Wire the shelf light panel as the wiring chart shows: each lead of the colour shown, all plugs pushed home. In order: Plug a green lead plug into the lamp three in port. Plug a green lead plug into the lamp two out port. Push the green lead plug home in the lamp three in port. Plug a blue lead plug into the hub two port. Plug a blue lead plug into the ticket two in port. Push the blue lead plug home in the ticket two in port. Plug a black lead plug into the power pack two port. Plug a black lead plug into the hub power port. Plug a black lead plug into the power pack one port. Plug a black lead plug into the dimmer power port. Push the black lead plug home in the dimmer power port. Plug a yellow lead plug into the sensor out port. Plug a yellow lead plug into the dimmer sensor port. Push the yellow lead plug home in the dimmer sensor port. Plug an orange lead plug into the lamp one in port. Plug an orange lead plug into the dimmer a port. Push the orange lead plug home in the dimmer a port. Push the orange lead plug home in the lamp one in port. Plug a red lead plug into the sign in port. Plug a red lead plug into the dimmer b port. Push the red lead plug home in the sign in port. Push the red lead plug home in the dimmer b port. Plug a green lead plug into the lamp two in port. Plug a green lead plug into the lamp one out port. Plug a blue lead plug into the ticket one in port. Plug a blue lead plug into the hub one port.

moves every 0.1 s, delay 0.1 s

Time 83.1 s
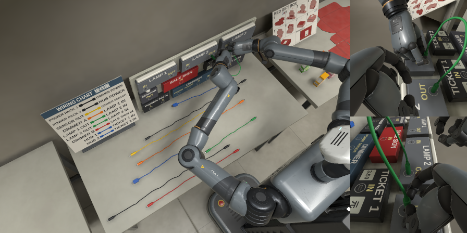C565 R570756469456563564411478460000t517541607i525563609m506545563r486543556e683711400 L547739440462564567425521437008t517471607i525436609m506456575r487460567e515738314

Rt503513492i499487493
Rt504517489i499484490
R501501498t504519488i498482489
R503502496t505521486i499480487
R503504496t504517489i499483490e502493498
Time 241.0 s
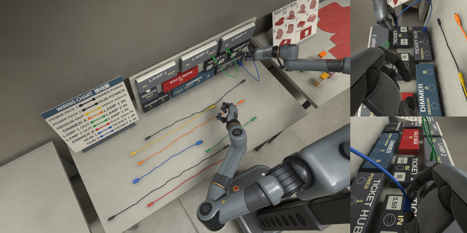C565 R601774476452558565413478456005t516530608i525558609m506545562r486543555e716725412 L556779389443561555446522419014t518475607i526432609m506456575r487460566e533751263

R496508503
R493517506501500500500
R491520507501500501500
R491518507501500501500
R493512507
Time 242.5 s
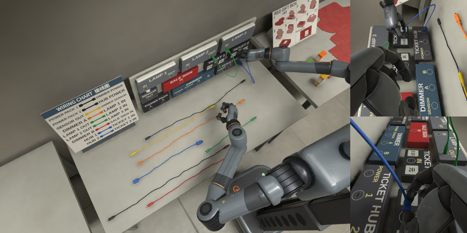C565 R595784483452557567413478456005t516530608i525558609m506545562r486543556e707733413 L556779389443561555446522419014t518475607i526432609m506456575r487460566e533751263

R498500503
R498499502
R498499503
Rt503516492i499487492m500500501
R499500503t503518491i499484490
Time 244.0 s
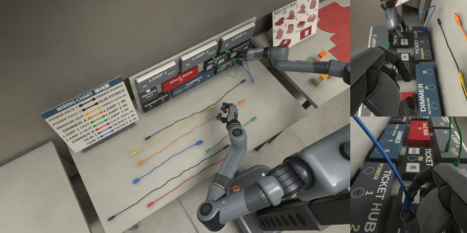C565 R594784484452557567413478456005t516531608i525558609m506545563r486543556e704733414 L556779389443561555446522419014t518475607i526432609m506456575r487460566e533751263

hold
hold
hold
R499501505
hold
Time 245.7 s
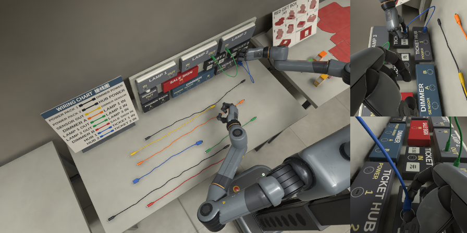C565 R594784485452557567413478456005t516531608i525558609m506545563r486543556e703733414 L556779389443561555446522419014t518475607i526432609m506456575r487460566e533751263

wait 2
R497501509
hold
R496502509
R497503509
R498502509
R498501510500500500500
R497500509
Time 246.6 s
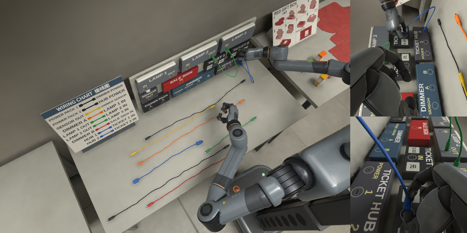C565 R594784485452556567413478456005t516531607i525559609m506545563r486543556e703733414 L556779389443561555446522419014t518475607i526432609m506456575r487460566e533751263

hold
R496501508
R495501508
hold
R497501509
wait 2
R498501505
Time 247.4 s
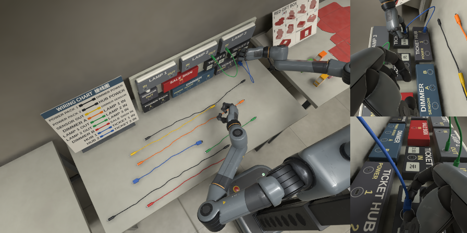C565 R593784485452557567413478456005t516530607i525558609m506545563r486543556e703733414 L556779389443561555446522419014t518475607i526432609m506456575r487460566e533751263

R500500501
hold
R499500501
R500500501
hold
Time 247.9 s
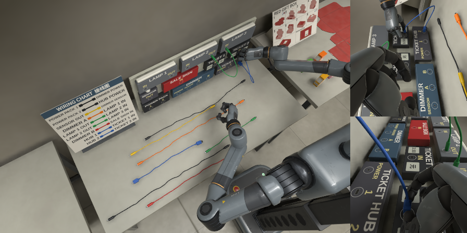C565 R594784485452557567413478456005t516531608i525558609m506545563r486543556e704733414 L556779389443561555446522419014t518475607i526432609m506456575r487460566e533751263

Rt504520490i499482488
Rt501507498i499493497
Rt500499500i500501500
Rt500498500
Rt500498500i500502500
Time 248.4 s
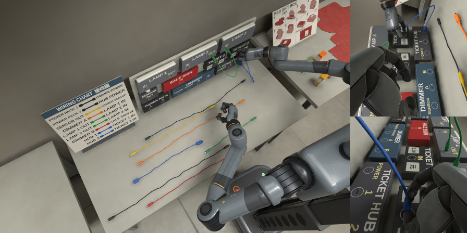C565 R594784485452556567413478456005t516530608i525558609m506545563r486543556e704733414 L556779389443561555446522419014t518475607i526432609m506456575r487460566e533751263

Rt500498500i500502500
Rt501494501i501507500m500500502r500499502
Rt501494500i501509500m500499505r500498505 L501500500
R499500499t501498500i500506500m500500506r500497506
Rt501501499m500500506r500498507
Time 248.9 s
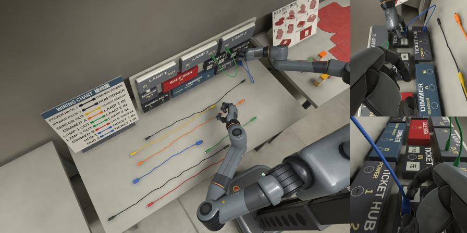C565 R594784485452556567413478456015t516524608i526566609m506545565r487542558e704733414 L556780389443561555446522419014t518475607i526432609m506456575r487460566e533751263

Rm500500506r500499505
R503501497m500499505r500500504
R505501493
R507501492m500500502 L500500499
R506501492
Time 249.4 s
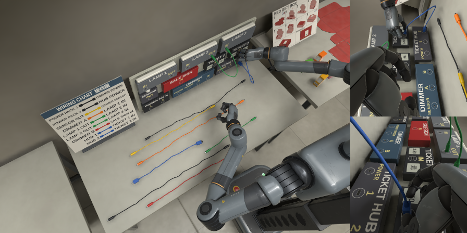C565 R594785484452557567413478456015t517525607i526568609m506544574r487540566e705733414 L556780390443561555446522419014t518475607i526432609m506456575r487460566e533751263

R503501495
hold
hold
Rt500502500i500497499
Rt500505500i499494499
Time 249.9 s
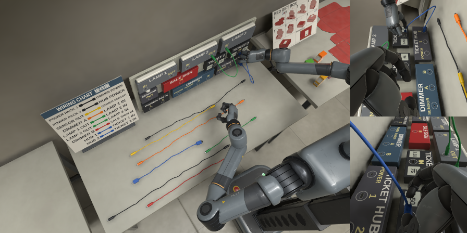C565 R596785482452557567413478456015t517525607i526568609m506544575r487540566e708734413 L556780389443561555446522419014t518475607i526432609m506456575r487460566e533751263

hold
Ri499495500
Ri500496500
Rt500501500
Rt500502500
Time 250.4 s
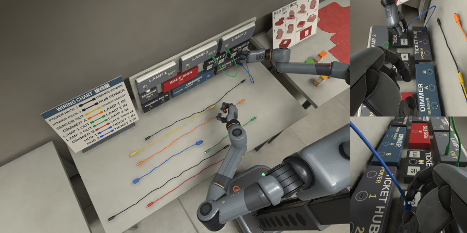C565 R596785482452557567413478456006t517530607i525561609m506544575r487540566e708734413 L556780389443561555446522419014t518475607i526432609m506456575r487460566e533751263

Rt500503500
Rt500501499i500498499
Rt501506497i500493497m500500498r500500498
Rt501511495i499489494m500500497r500500497
hold
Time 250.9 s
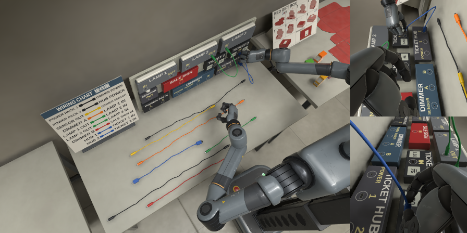C565 R596785482452557567413478456001t518533607i525557607m506544575r487540566e708734413 L556780389443561555446522419014t518475607i526432609m506456575r487460566e533751263

Rt500500501i500504502m500500502r500500502
Rt500500501
Ri500505502
R500500500i500502501
hold
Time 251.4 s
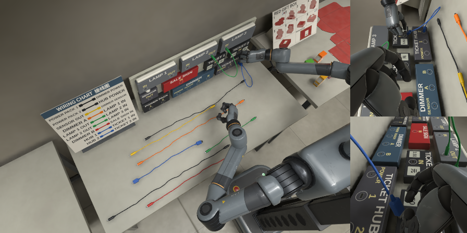C565 R596785482452557567413478456002t517534607i525560609m506544575r487540567e708734413 L556780389443561555446522419014t518475607i526432609m506456575r487460566e533751263

Ri500499500
hold
hold
hold
hold
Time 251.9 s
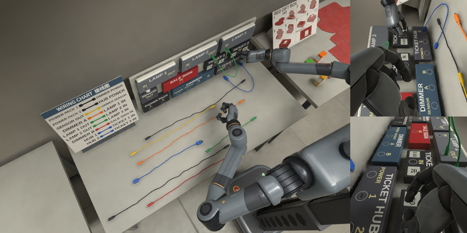C565 R596785482452557567413478456002t517533608i525560609m506544575r487540567e708734413 L556780389443561555446522419014t518475607i526432609m506456575r487460566e533751263

R497504489t500494500i500505500
R493509479t500490501i501509500
R484517477500498500500
R475523480499497500500t500495500
R468526483498496500500
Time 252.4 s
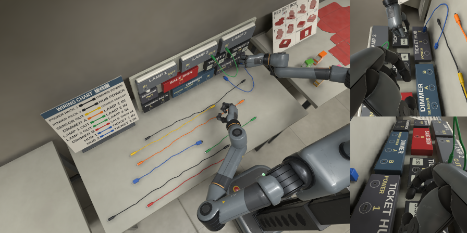C565 R593789475451557566414478455014t517525608i526567609m506544575r487540567e708740411 L556780389443561555446522419014t518475607i526432609m506456575r487460566e533751263

R468526486499496500500
R473522489499497500500
R480517492499498499500
R489508495
hold
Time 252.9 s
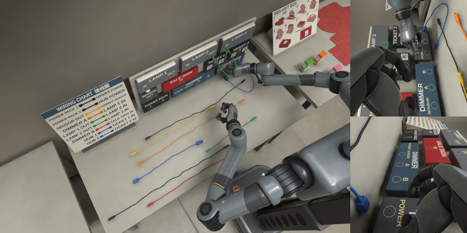C565 R577802468447559562416477450016t517524608i526568609m506544575r487540567e694748411 L556780389443561555446522419014t518475607i526432609m506456575r487460566e533751263

hold
hold
R501513500500499500500
R501527500500498500500e490507497
R501532500500498500500
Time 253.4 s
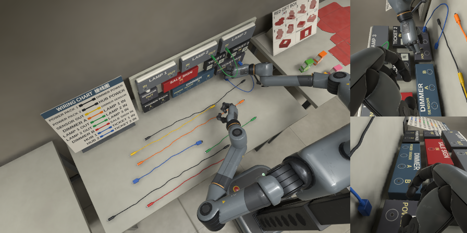C565 R576805467447559561417478450016t517524608i526568609m506544575r487540567e693749410 L556780389443561555446522419014t518475607i526432609m506456575r487460566e533751263

R500529500
R501523499500499500500 L500499500
R501514499
R500507500
hold
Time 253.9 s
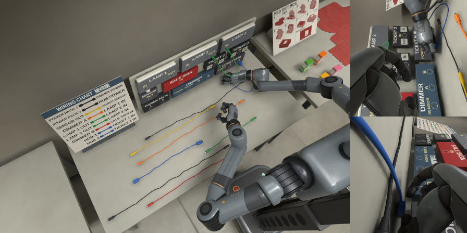C565 R577819467445558560418478447016t517524608i526568609m506544575r487540567e687754408 L556779389443561555446522419014t518475607i526432609m506456575r487460566e533751263

hold
hold
R502502501
R502505502t501503500i500497500
Rt500505500i499495500
Ri500495500
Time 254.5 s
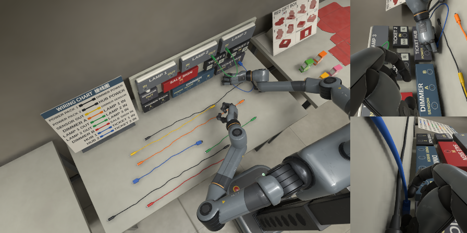C565 R577820467445559560418478447015t517524608i526568609m506544575r487540567e686755407 L556779389443561555446522419014t518475607i526432609m506456575r487460566e533751263

Ri500495500
Rt501502500i500495500
Rt501502500i500495500
Rt501503500i500495500
Rt501502498i500496497m500500499
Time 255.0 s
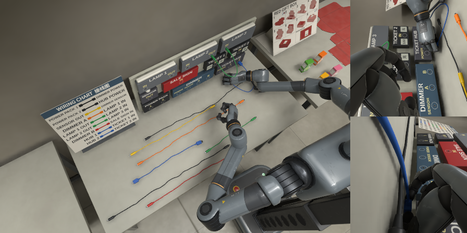C565 R577820467445559560418478447007t517529608i525560609m506544575r487540567e686755407 L556779389443561555446522419014t518475607i526432609m506456575r487460566e533751263

Rt502512494i499488492m500500497r500500498
Rt503520489i498482487r500500497
Rt503516493i499486491m500500497
Rt502511495i499490494m500500497r500500497 L500500500
Rt502509496i499491495m500500497r500500497
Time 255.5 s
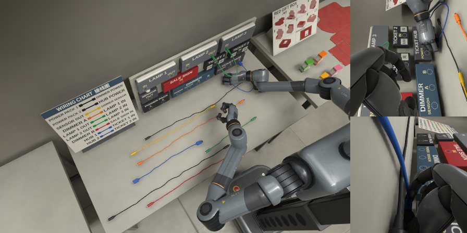C565 R577821467445559560418478447005t516530607i525559608m506544572r487540564e686755407 L556779389443561555446522419014t518475607i526432609m506456575r487460566e533751263

Rm500500497
Rm500500497r500500497
R501499500
R502495500m500500497r500500497
R504488499
R507478499m500500497r500501498
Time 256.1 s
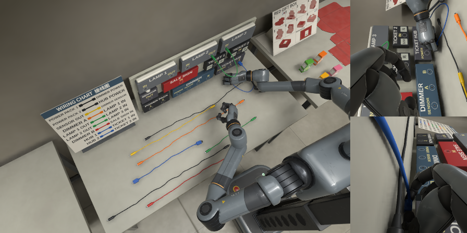C565 R577820467445559560418478447005t516530607i525559609m506544567r487540559e687754407 L556780389443561555446522419014t518475607i526432609m506456575r487460566e533751263

R511469499
R517460503501502501500
R522455507501503501500m500501499r500501499
R525454510501503501500t502510496i499490494
R525454512501503501500r500501499
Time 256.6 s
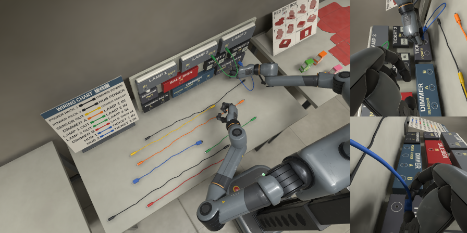C565 R585802468447558562417478449005t516530607i525559609m506545564r487542557e701746410 L556780389443561555446522419014t518475607i526432609m506456575r487460566e533751263

R525455514501504500500t503513494i499487492
R524456513502504500500t503512495i499488493
R521464511501503501500t502509497i499491495
R516473509501502501500
R509486505t502509496
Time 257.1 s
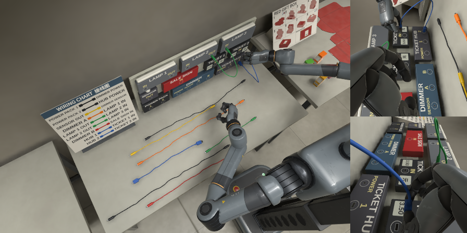C565 R599778475450555567414478455006t517530607i525559609m506545563r486543556e715732411 L556779389443561555446522419014t518475607i526432609m506456575r487460566e533751263

hold
R500500500
hold
R500501501
R496509503
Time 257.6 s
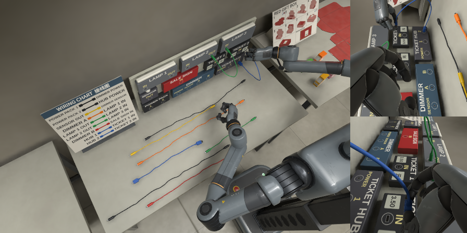C565 R601774476451555568413478455006t517530607i525559609m506545563r486543556e717729411 L556780389443561555446522419014t518475607i526432609m506456575r487460566e533751263

R492517505
R490521506
R491519507
R493512506
R495505506
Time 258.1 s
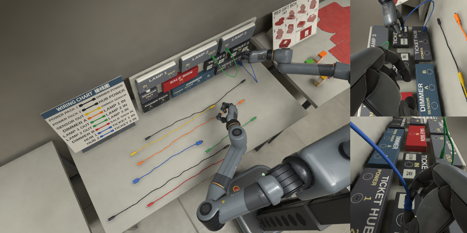C565 R597783480451555568413478455006t517530607i525559609m506545563r486543556e711734412 L556780389443561555446522419014t518475607i526432609m506456575r487460566e533751263

R496501506
R496501505
R498500504
hold
R500500500
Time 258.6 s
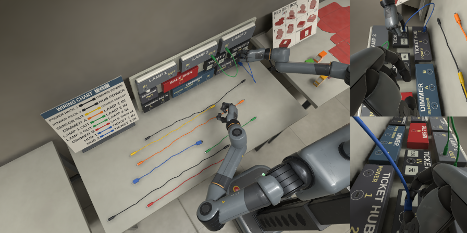C565 R595784482451555568413478455006t517530607i525559609m506545563r486543556e707735413 L556780389443561555446522419014t518475607i526432609m506456575r487460566e533751263

hold
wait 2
R499501502
R499503504
R498502504
R498501503
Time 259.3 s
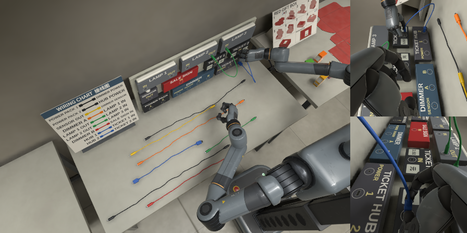C565 R594785483451555568413478455006t517530607i525559609m506545563r486543556e706735413 L556779389443561555446522419014t518475607i526432609m506456575r487460566e533751263

R499499503
R499499502
R499500502
R498500503t502511495i499488493
R498500504t502514494i499486491
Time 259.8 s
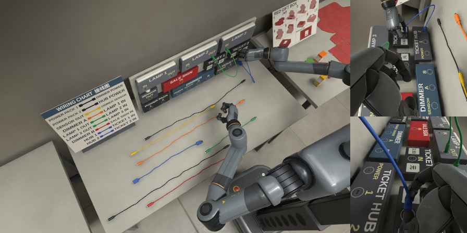C565 R594784484451555568413478455006t517530607i525559609m506545563r486543556e705735413 L556779389443561555446522419014t518475607i526432609m506456575r487460566e533751263

Rt502516493i499484490
Rt502519491i498482488
Rt503521490i499481487
Rt503522489i499480485
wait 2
R498500504
R498501504
R498501504
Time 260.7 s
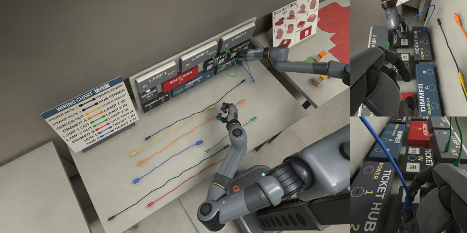C565 R594785485451555568413478455005t517530607i525559608m506545563r486543556e704735414 L556779389443561555446522419014t518475607i526432609m506456575r487460566e533751263

hold
R498500505
hold
hold
hold
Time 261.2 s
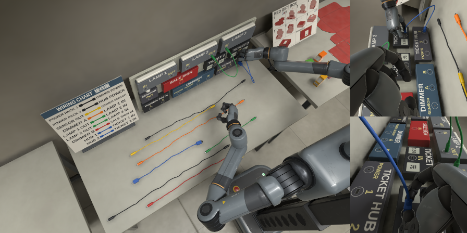C565 R594784485451555568413478455005t517530607i525559608m506545563r486543556e704735414 L556779389443561555446522419014t518475607i526432609m506456575r487460566e533751263

hold
R497501504
R497501505
hold
hold
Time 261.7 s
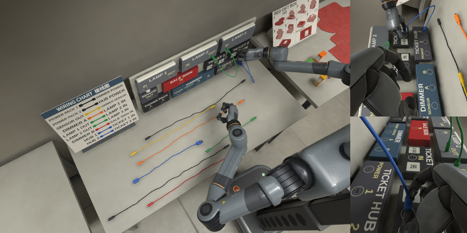C565 R594785485451555568413478455005t517530607i525559608m506545563r486543556e703735414 L556779389443561555446522419014t518475607i526432609m506456575r487460566e533751263

R497501505
R497501506
hold
R497501507
hold
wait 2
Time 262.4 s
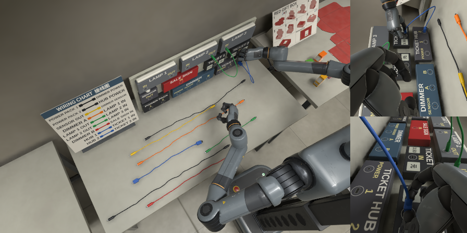C565 R593785485451555568413478455005t517530607i525559608m506545563r486543556e703735414 L556779389443561555446522419014t518475607i526432609m506456575r487460566e533751263

hold
R497501507
R496501508
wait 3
R498500505
R499500502
R499500501
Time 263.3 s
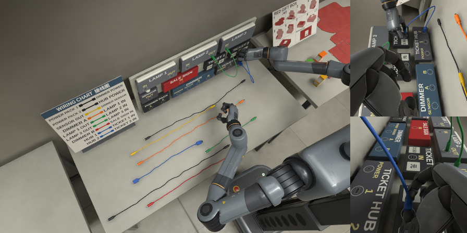C565 R593785485451555568413478455005t517530607i525559608m506545563r486543556e703735414 L556779389443561555446522419014t518475607i526432609m506456575r487460566e533751263

hold
hold
R499500502
R499500503 L500500501
R498500504
R498500505
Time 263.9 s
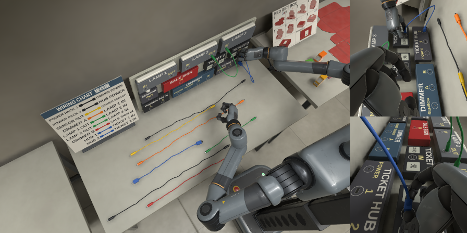C565 R593785485451555568413478455005t517530607i525559608m506545563r486543556e704735414 L556779389443561555446522419014t518475607i526432609m506456575r487460566e533751263

R498500505
R497500506
R496500507 L499501501
hold
R496501508
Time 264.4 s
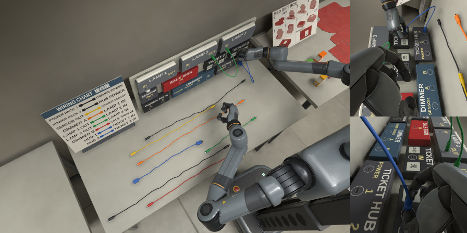C565 R593785485451555568413478455005t517530607i525559608m506545563r486543556e703734414 L557779389443561555446522419014t518475607i526432609m506456575r487460566e533751263

R496501509
hold
hold
R496501510
hold
hold
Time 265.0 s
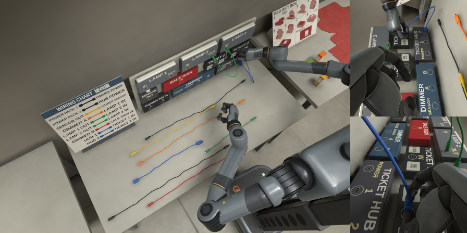C565 R593784486451555568414478455005t516530607i525559608m506545563r486543556e702734414 L557779389443561555446522419014t518475607i526432609m506456575r487460566e533751263

hold
hold
R499500505500501500500
Re498496501
hold
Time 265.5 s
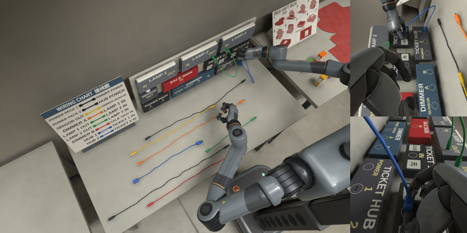C565 R593785487451555568413478455005t516530607i525559608m506545563r486543556e701734414 L556779389443561555446522419014t518475607i526432609m506456575r487460566e533751263

R499500504
R499500503
R500500502
hold
R500500501t503513494i499488493
